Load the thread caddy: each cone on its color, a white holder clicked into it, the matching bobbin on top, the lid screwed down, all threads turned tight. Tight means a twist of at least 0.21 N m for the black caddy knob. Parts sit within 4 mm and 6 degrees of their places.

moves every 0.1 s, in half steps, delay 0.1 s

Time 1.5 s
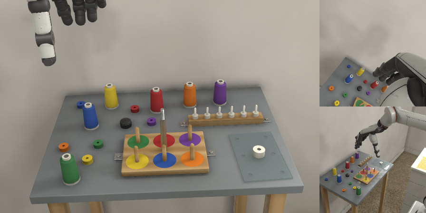C534 R452563409500600500503500600136t521485675i530648677m506649678r482650673l460647646e446506273

hold
Ri499500500m500498500
Ri497500500m500473498r500485502l500497502
Ri494500500m501437479r501441491l502469509
Ri493500499m502422446r502416458l509424494
Rm503443438r503428424l511413455
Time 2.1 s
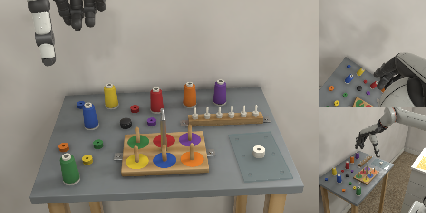C534 R452563409500600500503501600119t521485675i526648677m506602667r483610671l461628653e446506273

Rm502475455r501466432l506444432
Rm501495482r501493463l502483450
R500500500m500498491r501500491l501500480
Ri499501500m500500494r501500498l501501494
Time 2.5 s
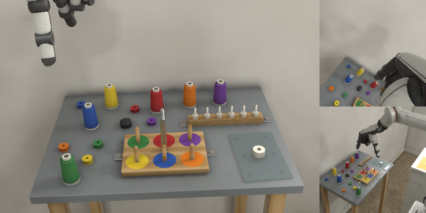C534 R452563409500600500503500600097t521484675i522643678m509562611r485557595l469555590e446506273

R500500508t500506501i499496500m500500495l501501495
R499498522500502500500t500511501i500490500r500500499
R496500542500506500500t500513501i500488500
R495502560500514500500t500513501i500489500
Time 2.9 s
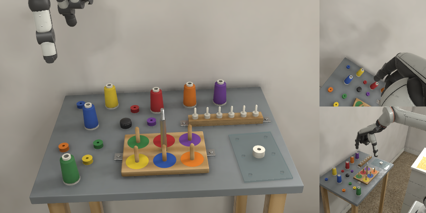C534 R451563412500600499505501600085t522493676i521635678m508562606r486557594l470555585e446506275

R492508568502520500500t500513500i500488500
R492512568502524500500t500512500i500488500
R492518562502528500500t500510500i500489500
R493528556504530500500t500511500i500488500
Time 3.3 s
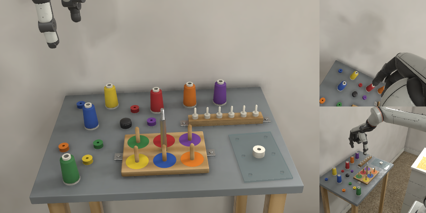C534 R450565426499600499520501598062t522508677i521621678m508562606r486557594l470555585e448505288

R493536552504528498500t500510500i500488500
R495542550504528498500t500510500i500488500
R495548550502528498500t500510500i500488500
R495556548502528498500t500510500i500489500
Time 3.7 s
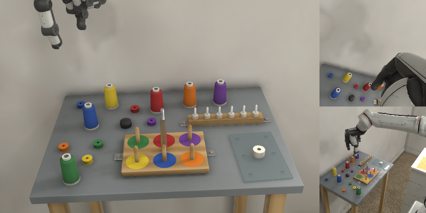C534 R448574438500600500541500591043t522520677i522606678m509562605r486557594l470555585e447505301

R495562548502528500500t500510500i500494500
R493564548502526500500t500510500i500496500
R495564550502524498500t500506499i500491498m500500499r500500499l500500499
R495564550502522498500t502522495i503475493m500500496r500501496l500500497
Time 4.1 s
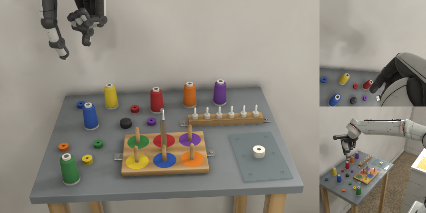C534 R447588449500600500559500581026t522532677i522598678m509562605r486557594l470555585e445509315

R493558548502518498500t500502500i500501500m500500501r500501500l501500500
R496548544502516498500t500510498i500494499m500500499r500500499l501500499
R496534540502512500500t499491502i498515503m500500503r500500502l500500501
R496522536502506500500t499494501m500500501
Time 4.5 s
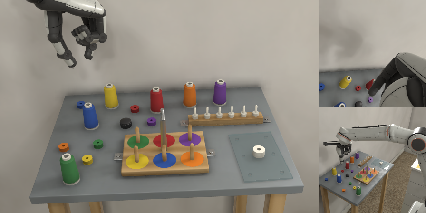C534 R446600460501600500569499572011t522542675i523589676m509562604r486557592l470555584e442515330

R496512528i499509502l500500501
R499504520502502500500r500500501
R499498512
hold
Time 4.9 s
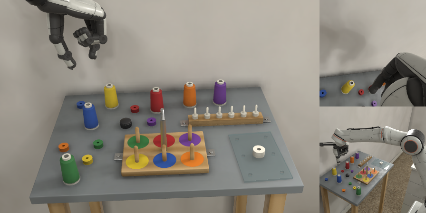C534 R445602466501600500571499570023t521535676i522598678m509562605r486557594l469555585e440519337

R502498498
hold
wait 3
R502496496
hold
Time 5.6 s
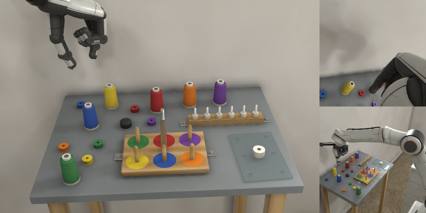C534 R445603466501600501571499570023t521535676i522598678m509562605r486557594l469555585e440519338

hold
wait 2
R500506498e500510500
R500522498e500526500
R502540498e500540500
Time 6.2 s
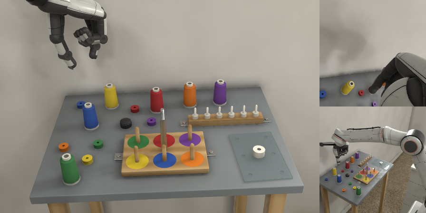C534 R445603466501600501571499570023t521535676i522598678m509562605r486557594l469555585e440520337

R502550498e500544502
R502550498e500544502
R500542498e500542500
R500538498e500540500
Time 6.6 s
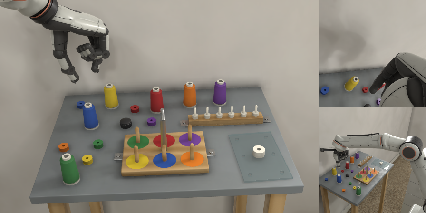C534 R445613466501600501571499570023t521535676i522598678m509562605r486557594l469555585e440529338

R500536498e500540500
R502536498e500540500
R502534498e500540498
R502526498e500540498
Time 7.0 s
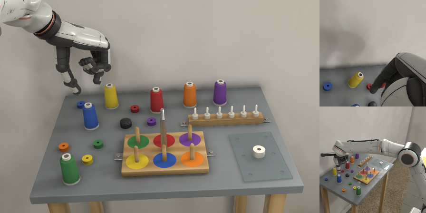C534 R445622466501600501571499570023t521535676i522598678m509562605r486557594l469555585e440537338

R500512498e500524498
hold
hold
hold
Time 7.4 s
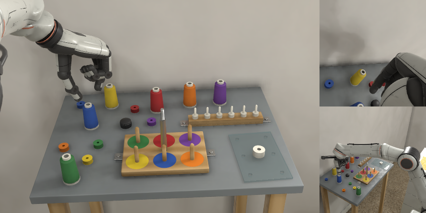C534 R445626466501600501571499570023t521535676i522598678m509562605r486557594l469555585e440543337

R502500498
R502500498
R498514494
R492532492500498500500
R492546494
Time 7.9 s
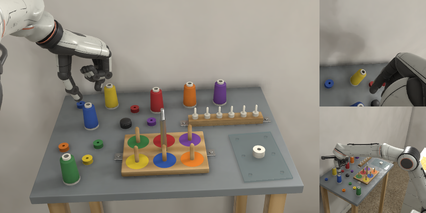C534 R445627466501600501571499570023t521535676i522598678m509562605r486557594l469555585e440543337

R496548496
R500540496
R502526498
R502512498
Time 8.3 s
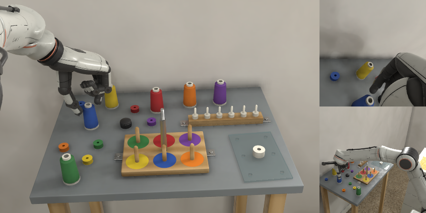C534 R444637465501600501571499571023t521535676i522598678m509562605r486557594l469555585e440544339

hold
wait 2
Rt500503500i499497499
Rt500505500i499494500
Rt500505500
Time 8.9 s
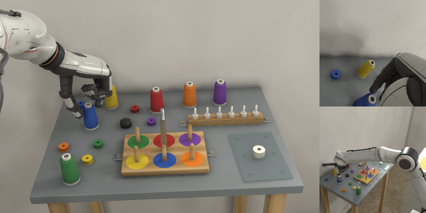C534 R444638465501600501571499571023t521535676i522597678m509562605r486557594l469555585e440544339

Rt500504500i500495500
Rt500504500i501493500
Ri501493500
Rt500504500i500497500
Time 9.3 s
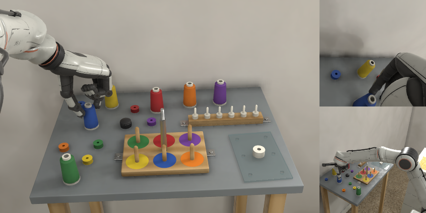C534 R444638465501600501571499571014t521541676i521591678m509562605r486557594l469555585e440544339

Rt500504499i500495498m500500499r500500499l501500499
Rt501510497i501491496m500500496r500500496l501501496
Rt501515496i502485495m500499495
Rm500500495r500500496l501501496
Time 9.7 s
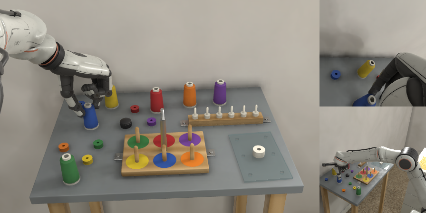C534 R444638465501600501571499571012t521541677i522588678m509562604r486557593l470556584e440544339

Rm500500495r500500496l501501496
R500496498m500500496r500500496
R500478498t502515496m500500496r500501496l500501497
R500452498m500500496r500501496l500501497
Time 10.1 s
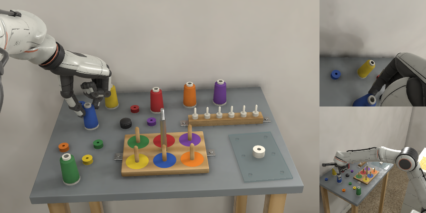C534 R444638465501600501571499571011t521542676i522588678m509562598r486557587l470557578e440544339

R502422498
R502406498m500500496r499501496l500501497
R502402498m500500496l500501497
R502416496
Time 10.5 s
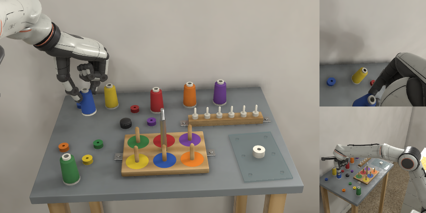C534 R444624465501600501571498571011t522542676i522588678m509562594r486558583l470558575e440542336

R519436485m500501497r500502498l500501498
R538450468
R561458449500502500500
R576464434
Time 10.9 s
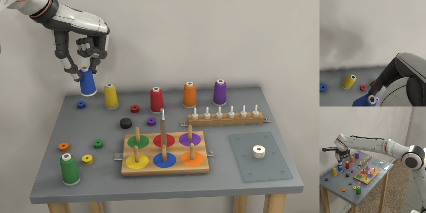C534 R448609462501600501570499571012t522542676i522588678m509563590r486560580l469560572e442539331

R584470429500502500500
R586474427
R586478427498504500500
R584482427
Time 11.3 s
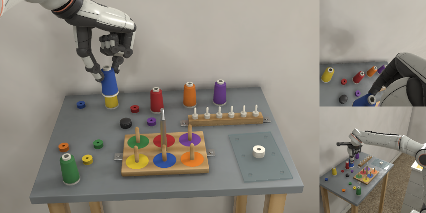C534 R465603447501600502571498570012t522542676i522588678m509563589r486560580l469560572e447532316

R584486427498504498500
R582488429
R574492438
R561496449498502500500
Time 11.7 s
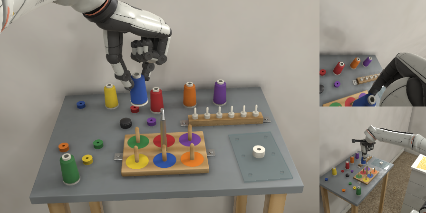C534 R483600432501600501573498568012t522542676i522588678m509563589r486560580l469560572e449529302

R544506462
R525516477
R511542489500502498500
R504566496
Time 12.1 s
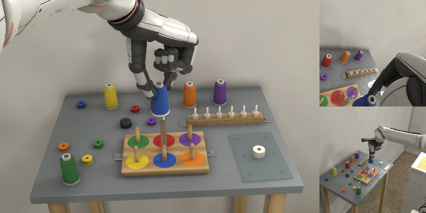C534 R493601423500600501573499568012t522542676i522588678m509563589r486560580l469560572e449528296

R500578498
R498570500
R498552500
R500536498
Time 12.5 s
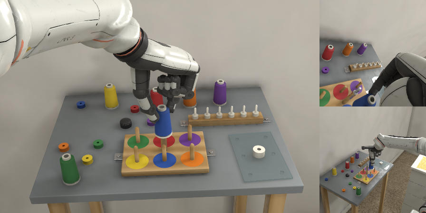C534 R494616423501600501574499567012t522542676i522588678m509563589r486560580l469560572e450528298

R500516498
hold
hold
R500510498
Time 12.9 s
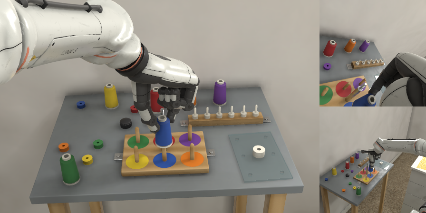C534 R494621423501600501574498567012t522542676i522588678m509563589r486560580l469560572e450529299

R502526498
R502538498
R500538500
R500536500
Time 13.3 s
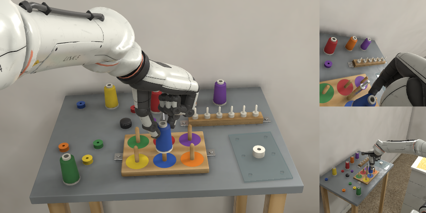C534 R494626423501600501574498567012t522542676i522588678m509563589r486560580l469560572e450529300

R500530498
R500524498
R500516498
R500508498
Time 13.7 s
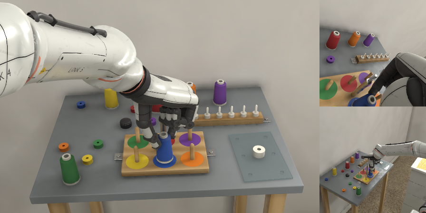C534 R494633423501600501574498567012t522542676i522588678m509563589r486560580l469560572e451529303

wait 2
Rt501507498i501493498
Rt500501500i500499500
Rt500499500i500501500
Rt500498500i500502500
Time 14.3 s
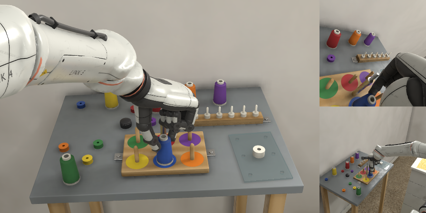C534 R494634423501600501574498567013t522541676i522589678m509563589r486560580l469560572e451529303

Rt500498500i500502500
Rt500497500i500502500
Rt500495500i500506500m500501504r500500504l501498504
Rt500496500m500499506r500498505l500498504
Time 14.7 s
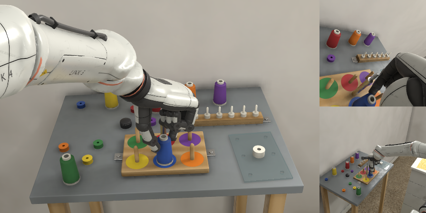C534 R494634423501600501574498567017t521539676i522592678m509563589r486560580l469560572e451529303

Rm500499511r500496506l501497508
Rm500499509r500498508l500499505
R500490498i500501500m499501506r500500506l500500505
R500472498m499500503r500500506l500500502
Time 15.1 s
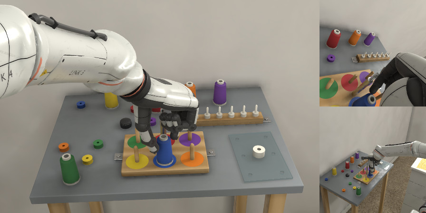C534 R494634423501600501574498567022t521536676i522597678m509562601r486557589l469557580e451529303

R500448504m499500503l501500502
R499428510m500500503r500500503l501500502
R496424530m500500503l501500502
R495438558r500500501l500499502
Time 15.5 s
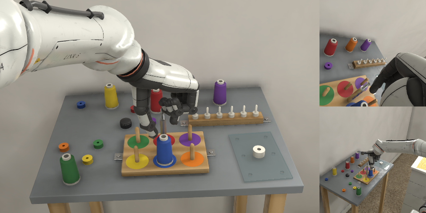C534 R494622425501600501574498567023t521535676i522598678m509562604r486557593l469557583e450529301

R493462582498498500500
R491484596l501499501
R490502598
R490512600502498500500
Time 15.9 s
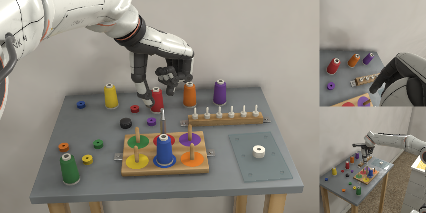C534 R492615443501600500573499568023t521535676i522598678m509562605r486557594l470556584e452532313

R493518596
R491522596
R491526594
R493530586
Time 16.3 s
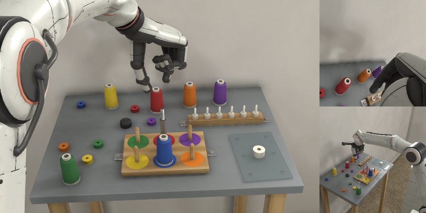C534 R490620464501600499573500568023t521535676i522598678m509562605r486557594l470556584e454540334

R494530574
R495528558504498500500
R498522540
R501518520
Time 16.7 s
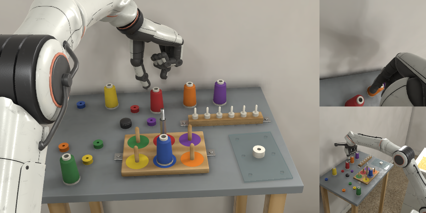C534 R488627479501600499572500569023t521535676i522598678m509562605r486557594l470556584e455552349

R502512506
hold
hold
hold
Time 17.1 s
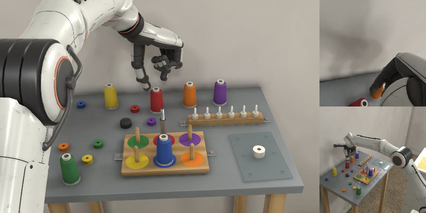C534 R488629481501600501572499569023t521535676i522598678m509562605r486557594l470556584e455554352

hold
R500512500
R500526500
R500536498
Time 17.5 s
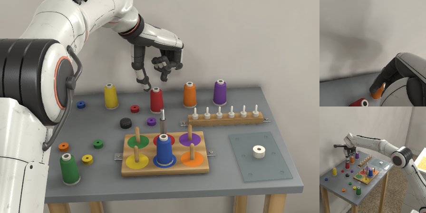C534 R488631481501600501572499569023t521535676i522598678m509562605r486557594l470556584e455554352

R500534498
R500524498
R500516498
R500506498
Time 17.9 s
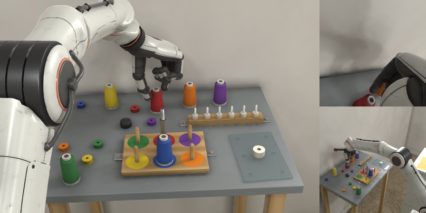C534 R488638481501600501572499569023t521535676i522598678m509562605r486557594l470556584e456555353

hold
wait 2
Rt500504500i499495500
hold
Rt500504500i500495500
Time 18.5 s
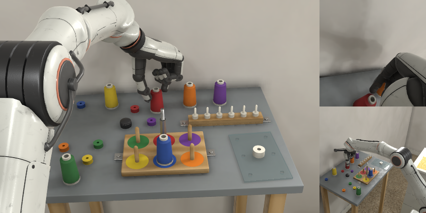C534 R488638481501600501572499569022t521536676i522598678m509562605r486557594l470556584e456555353

Rt500504500i500494500
Ri500494500
Rt500503500i500494500
Rt499500500i500498499
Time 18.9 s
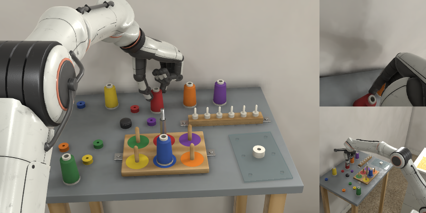C534 R488638481501600501572499569014t522541676i522591679m509562605r486557594l470556584e456555353

Rt500506499i501493498m500500499r500500498l500500499
Rt501512497i502488496m500500495r500500496l500500496
Rt502516496i502486496r500500496l501500496
Rm500500495r500500496l501501496
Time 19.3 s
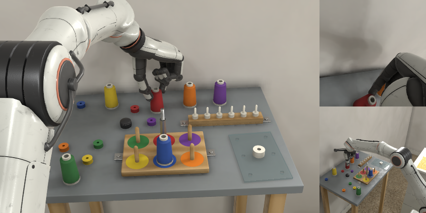C534 R488638481501600501572499569013t521541677i522589678m509562604r486557592l470556583e456555353

Rt501515496i502486496m500500496r500500496l501501496
R500488498m500500496r500500496
R500474496m500500496r500501496l500501497
R503458482m500500496r500501496l500501497
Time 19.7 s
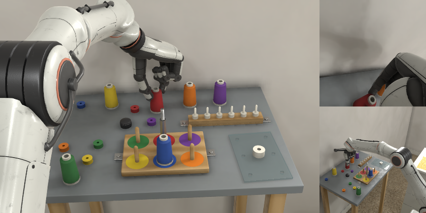C534 R488638481501600501572499569012t522542676i522588678m509563598r486557587l470557578e456555353

R504448460m500500496r499501496l500501497
R508448436m500500496r499501496l500501497
R511454420m500500496
R511462410
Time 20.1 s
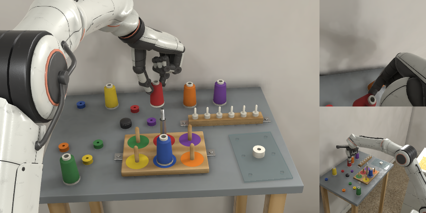C534 R489628474501600501572498569012t522542676i522589678m509563593r486558582l470558574e455548344

R511468406498498500500m500501497r500502498l500501499
R511472408
R511478414
R508488428r499502499
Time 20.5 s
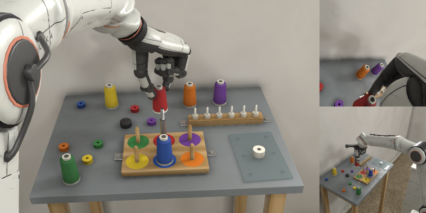C534 R492621455501600502572498570012t522542676i522589678m509564589r486559580l469559573e454536326

R507494442
R506502460
R503508478498498500500
R500510492
